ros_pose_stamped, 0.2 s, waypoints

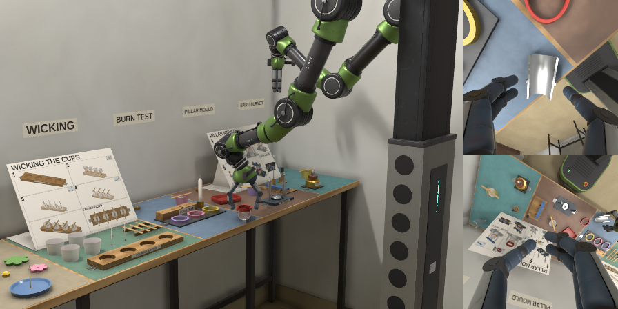R 659 -212 1270, 0 0 -100, -59 81 0, 13, tips 0 -16 145, 12 14 147, -12 14 147. L 477 201 856, -6 7 -100, -76 -65 0, 71, tips 0 45 145, 12 -44 147, -12 -44 146. Base. Camera -851 1658 1426, 68 -71 -19, -72 -69 0
right_pose: {position: {x: 0.6586, y: -0.2119, z: 1.2696}, orientation: {x: -0.311, y: 0.950, z: 0.000, w: 0.000}}
right_gripper: {position: 0.0135}
right_thumb: {thumb_x: 0.0000, thumb_y: -0.0162, thumb_z: 0.1453}
right_index: {index_x: 0.0115, index_y: 0.0144, index_z: 0.1466}
right_middle: {middle_x: -0.0115, middle_y: 0.0144, middle_z: 0.1466}
left_pose: {position: {x: 0.4770, y: 0.2009, z: 0.8557}, orientation: {x: -0.908, y: 0.416, z: 0.042, w: 0.020}}
left_gripper: {position: 0.0715}
left_thumb: {thumb_x: 0.0000, thumb_y: 0.0447, thumb_z: 0.1454}
left_index: {index_x: 0.0115, index_y: -0.0436, index_z: 0.1468}
left_middle: {middle_x: -0.0115, middle_y: -0.0442, middle_z: 0.1464}
base: {forward: 0.0000, left: 0.0000, turn_left: 0.000}

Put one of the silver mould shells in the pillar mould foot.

right_pose: {position: {x: 0.6590, y: -0.2119, z: 1.2693}, orientation: {x: -0.311, y: 0.950, z: 0.000, w: 0.000}}
right_gripper: {position: 0.0141}
right_thumb: {thumb_x: 0.0000, thumb_y: -0.0166, thumb_z: 0.1456}
left_pose: {position: {x: 0.4769, y: 0.2010, z: 0.8367}, orientation: {x: -0.909, y: 0.416, z: 0.039, w: 0.019}}
left_gripper: {position: 0.0716}
left_thumb: {thumb_x: 0.0000, thumb_y: 0.0450, thumb_z: 0.1451}
left_index: {index_x: 0.0115, index_y: -0.0442, index_z: 0.1465}
left_middle: {middle_x: -0.0115, middle_y: -0.0443, middle_z: 0.1464}
base: {forward: 0.0000, left: 0.0001, turn_left: 0.000}
